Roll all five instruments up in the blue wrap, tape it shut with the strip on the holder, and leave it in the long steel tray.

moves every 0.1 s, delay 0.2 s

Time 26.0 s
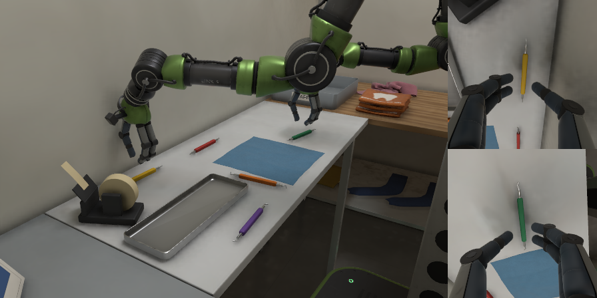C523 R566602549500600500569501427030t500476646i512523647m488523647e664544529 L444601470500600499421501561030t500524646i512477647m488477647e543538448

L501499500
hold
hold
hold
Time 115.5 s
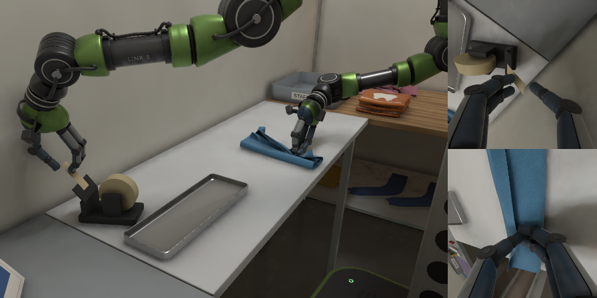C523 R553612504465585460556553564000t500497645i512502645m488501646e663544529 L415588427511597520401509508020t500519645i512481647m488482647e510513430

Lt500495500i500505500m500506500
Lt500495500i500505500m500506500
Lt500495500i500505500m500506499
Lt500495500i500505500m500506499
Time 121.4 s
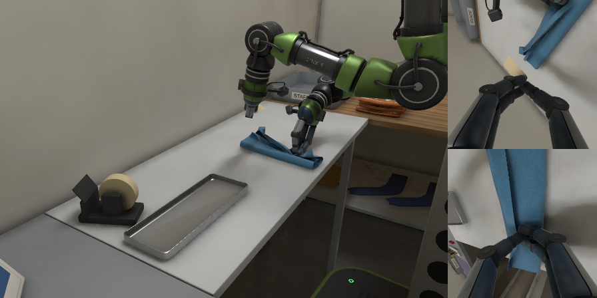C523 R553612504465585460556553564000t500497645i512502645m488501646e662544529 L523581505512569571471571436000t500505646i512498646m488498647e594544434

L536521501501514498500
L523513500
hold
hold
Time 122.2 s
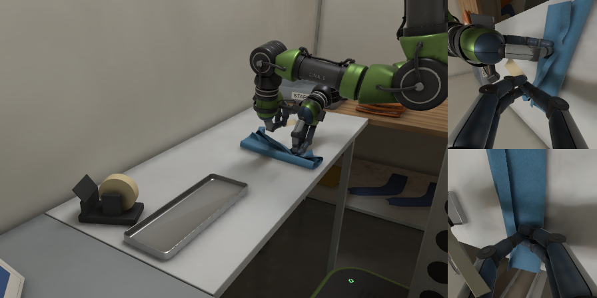C523 R553612504465585460556553564000t500497645i512502645m488501646e662544529 L540591507538566565456574450000t500505646i512498646m488498647e597543431

hold
hold
L500500500
hold
L500500500
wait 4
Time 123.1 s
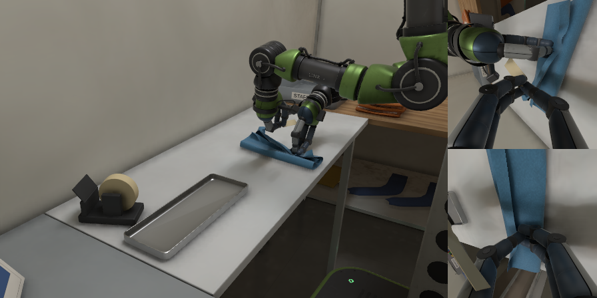C523 R553612504465585460556553564000t500497645i512502645m488501646e662544529 L539591507538566565456574450000t500505646i512498646m488498647e597543431

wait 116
L498501496496497504500
L496503494492493508500
L496505493488489512500
L498506495486486514500
L501507498484485516500
L502507501483485516500
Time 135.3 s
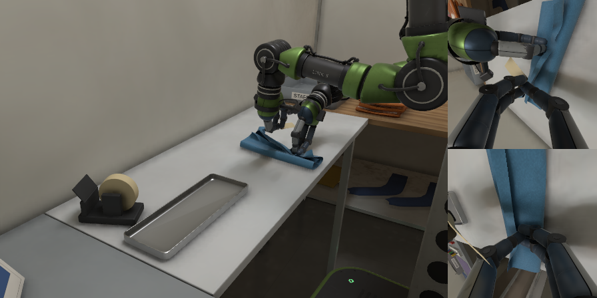C523 R553612504465585460556553564000t500497645i512502645m488501646e662544529 L538592505528574561454567441000t500505646i512498646m488498647e598542429

L503507504483485516500
L504507505484484516500
L505507506484485516500
L505508506486486515500
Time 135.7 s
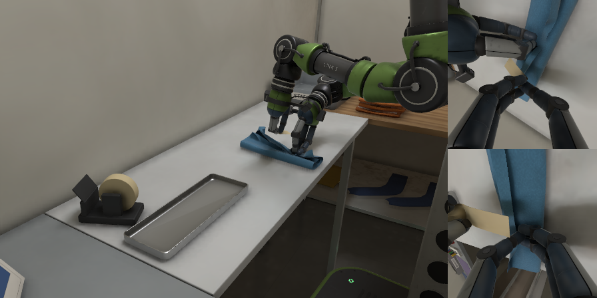C523 R553612504465585460556553564000t500497645i512502645m488501646e662544529 L538595505503588548456544421000t500505645i512498646m488498647e595542423

L503506504490491511500
L502503502
hold
hold
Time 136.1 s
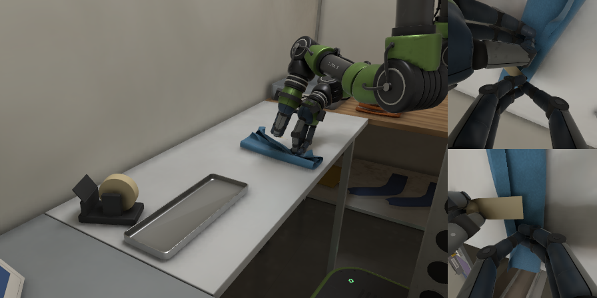C523 R553612504465585460556553564000t500497645i512502645m488501646e662544529 L538598506479593531465522409000t500505645i512497646m488498647e587543425

hold
hold
hold
hold
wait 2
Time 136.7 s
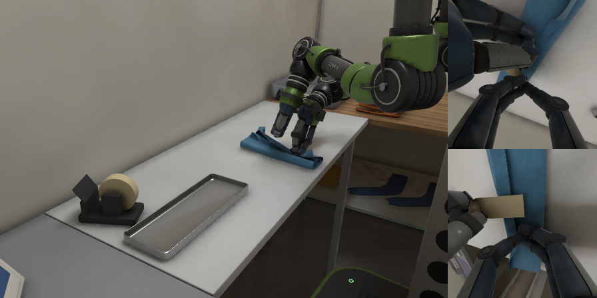C523 R553612504465585460556553564000t500497645i512502645m488501646e662544529 L538598506478593529465520409000t500505645i512497646m488498647e586543425

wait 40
L500505499
L499510499500499499500
L499513498
L499513498
L500512498501500499500
L500511498
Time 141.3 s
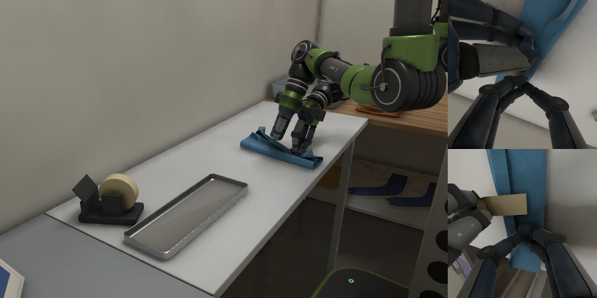C523 R553612504465585460556553564000t500497645i512502645m488501646e662544529 L538602506479593529466520408000t500505645i512497646m488498647e586543425

L499511497503500497500
L497511496505500495500
L496512495506500493500
L497512496507500493500
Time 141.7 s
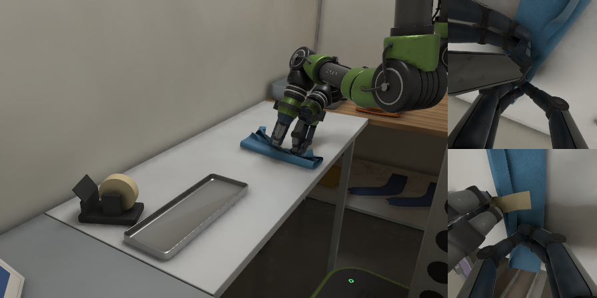C523 R553612504465585460556553564000t500497645i512502645m488501646e662544529 L538605506480593530466522409000t500505645i512497646m488498647e587543425

L498511497506500494500
L499509498505500495500
L499507498504500496500
L500505499
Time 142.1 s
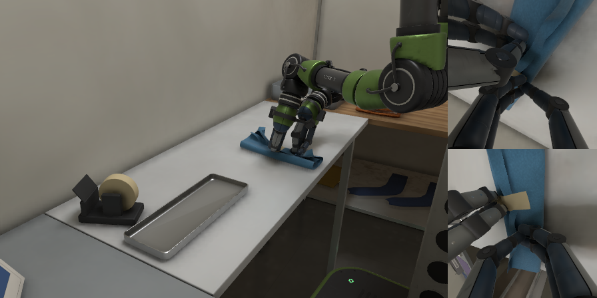C523 R553612504465585460556553564000t500497645i512502645m488501646e662544529 L537609504488592537469532411000t500505645i512497646m488498647e590543424

L500503499501500498500
L501503499
hold
hold
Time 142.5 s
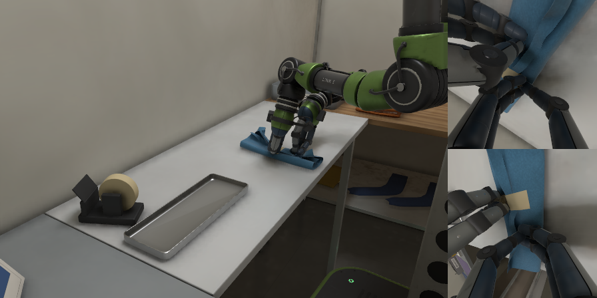C523 R553612504465585460556553564000t500497645i512502645m488501646e662544529 L536611504491591541470537412000t500505645i512497646m488498647e591543424

hold
Lt500489495
hold
hold
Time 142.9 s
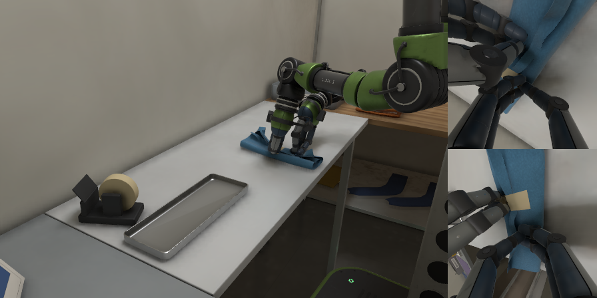C523 R553612504465585460556553564000t500497645i512502645m488501646e662544529 L537611504492591541470537412000t500504645i512497646m488498647e591543424

hold
hold
hold
hold
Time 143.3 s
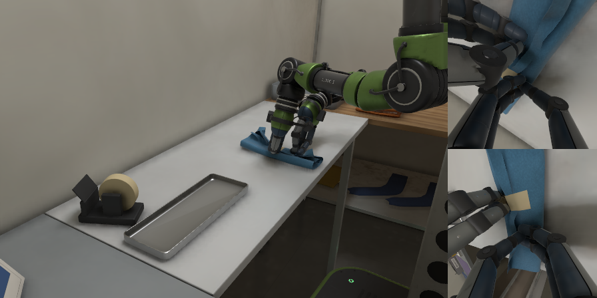C523 R553612504465585460556553564000t500497645i512502645m488501646e662544529 L537611504492591541470537412000t500504645i512496646m488497647e591543424

hold
hold
hold
hold
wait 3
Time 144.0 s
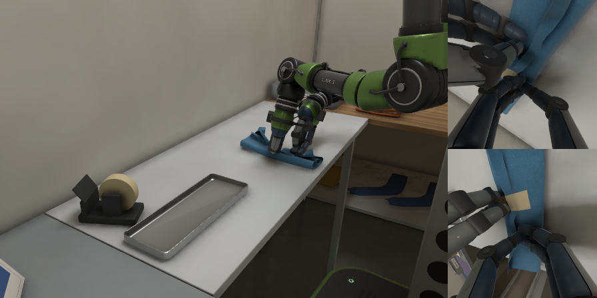C523 R553612504465585460556553564000t500497645i512502645m488501646e662544529 L537611504492591541470537412000t500504645i512496646m488497647e591543424

hold
hold
hold
hold
